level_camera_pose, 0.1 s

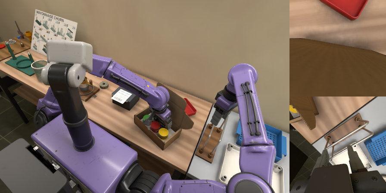R 334 517 440, 0 100 0, 81 0 58, 49. L 129 673 541, 22 96 19, 67 0 -74, 85. Base. Camera 721, 4 69 73, 100 -6 0
R583629360500600500581500558049 L532668385522596519567500426085 B500500500

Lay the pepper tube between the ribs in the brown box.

L532669385522596519567500426083
